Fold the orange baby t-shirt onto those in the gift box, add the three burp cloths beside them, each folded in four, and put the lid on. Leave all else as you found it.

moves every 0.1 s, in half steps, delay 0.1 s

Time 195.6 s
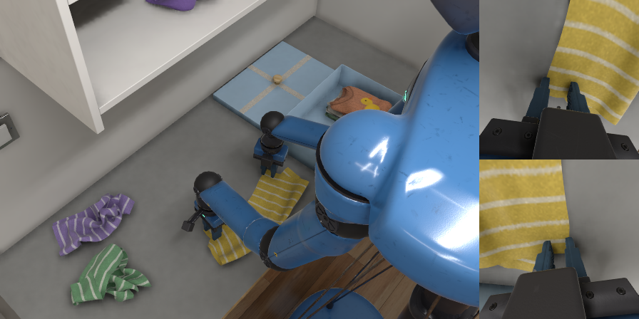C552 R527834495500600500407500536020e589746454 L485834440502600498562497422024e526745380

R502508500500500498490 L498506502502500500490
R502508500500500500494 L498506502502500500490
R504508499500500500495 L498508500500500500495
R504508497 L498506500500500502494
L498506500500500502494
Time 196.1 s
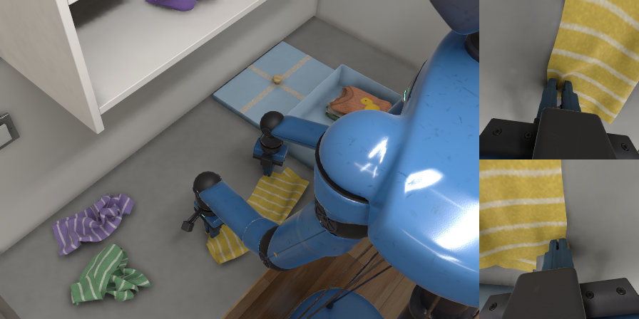C552 R527834495500600500407499536002e589746454 L485833440502600498562498422003e526745380

hold
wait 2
L500508500
R504510499
hold
L500506500
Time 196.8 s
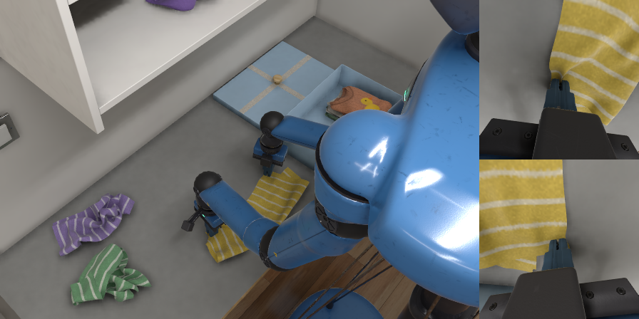C552 R527834495500600500407500536002e589745454 L485833440502600498562498422003e526745381

hold
R504508497
L500508500
hold
hold
R504510497 L500506500
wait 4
R504508497 L500508500
hold
hold
R504510497 L500506500
hold
hold
hold
R504508497 L500508500
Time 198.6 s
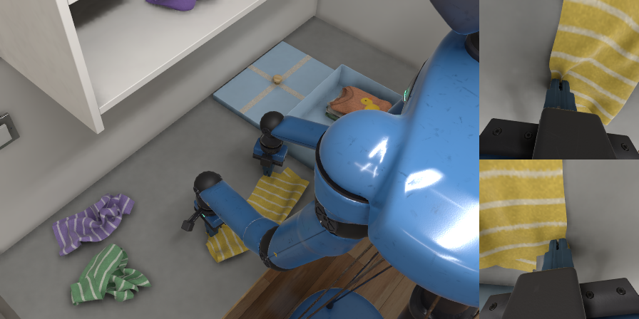C552 R527834495500600500407500536002e589746454 L485833440502600498562498422003e526745381

hold
hold
R504510497 L500506500
hold
hold
hold
R504508497 L500508500
hold
hold
R504510497 L500506500
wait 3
L500508500
R504508497
hold
L500506500
R504510497
hold
hold
R506504499500502498500 L500500498
R508496499500506498500 L499494496502498500500
R510488498500508498500 L499486496502494500500
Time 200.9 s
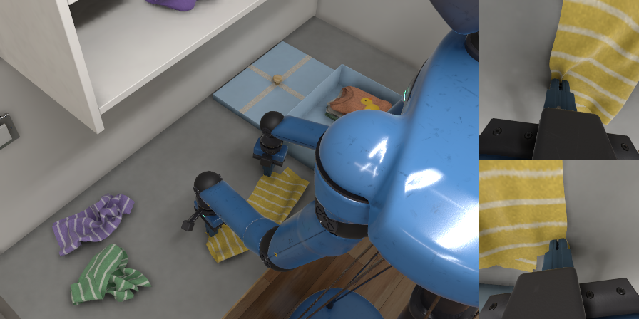C552 R527834495500600500407500537001e589746454 L485833440502600498562498422003e526745380

R510478500500510500500 L499478494502492502500
R510474500500512500500 L501476494502494502500
R508476501500512500500 L501478494500494502500
R504486501 L500486498
hold
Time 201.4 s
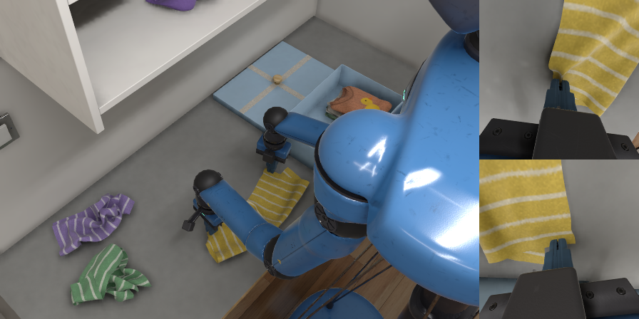C552 R530828495500600500411500545001e593747452 L485828438501600500567500425003e529746376

R500502500
hold
hold
hold
hold
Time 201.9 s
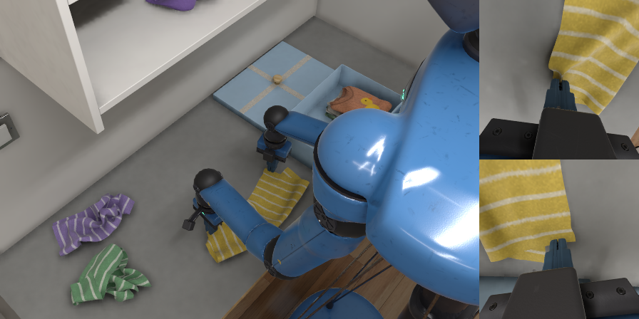C552 R530828495501600500411501546001e593747452 L485828438501600500567500426003e529747376

R506490499500504500500 L501490494500498500500
R512482500500508500500 L502482489500496500500
R518474499500510502500 L503474483500494502500
R522468498500512502500 L503468481500492502500
R522462500502514502500 L502462479502490502500
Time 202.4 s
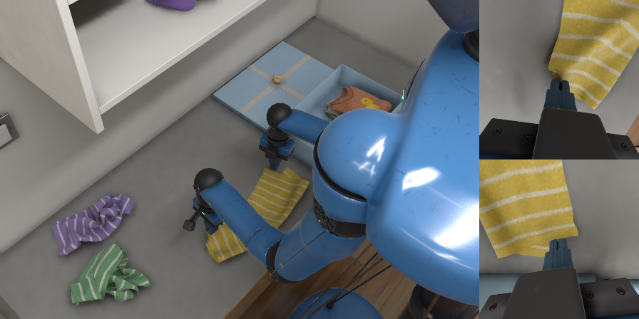C552 R532824495500600500414500550001e596748450 L485824436500600500569500427003e531747373

R523458502502514502500 L500460480502490502500
R521458502500512502500 L499460482500492502500
R515458503500512502500 L497458484500492502500
R513458504502510502500 L496458489502494502500
R509458504502508502500 L496458491502496502500
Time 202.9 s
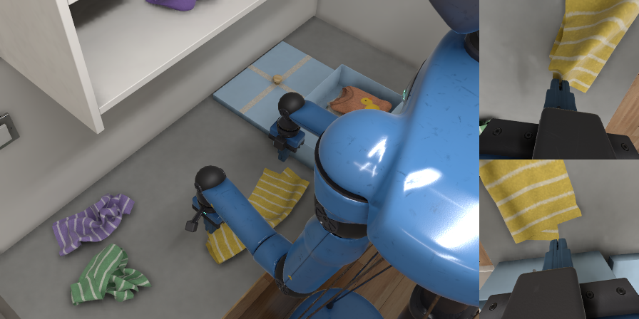C552 R538813495498600502420497561001e602749446 L485813431498600502575503434003e535749367

R507458505502506502500 L497458492503496504500
R505458505503504504500 L495458495
R501458506503502504500 L493460497503498504500
R497458507503500504500 L490460500503500504500
R494458509503500504500 L488458502503500504500
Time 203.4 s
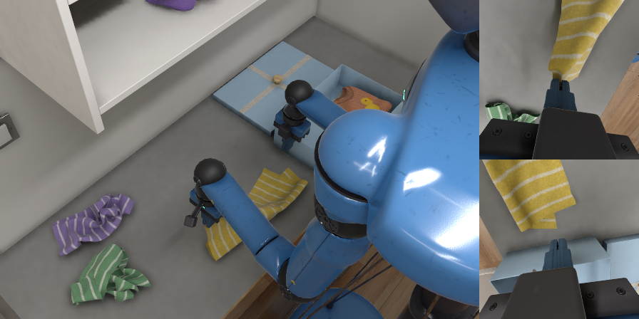C552 R539800497495600505424493564001e605750445 L483800429495600505577507436003e536749365

R490458512503500506500 L485458507503500506500
R486458515505500505500 L481458510503500506500
R485458517505500505500 L480458512505500505500
R483460517505500505500 L478458514505500507500
R481460520505500507500 L477460517505500507500
